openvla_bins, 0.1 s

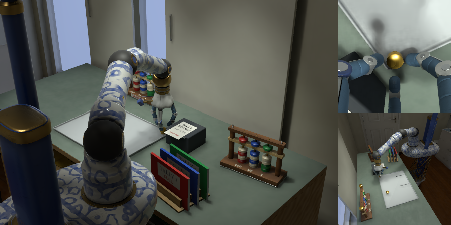R -27 48 1937, 1 87 49, 22 -48 85, 36, tips 0 -26 147, 23 13 147, -22 13 147. Base. Camera 1029, -1 -87 -49

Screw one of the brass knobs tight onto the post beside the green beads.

128 132 130 128 128 128 64 128 128 128 128 128 128 128 128 128 128 128 128
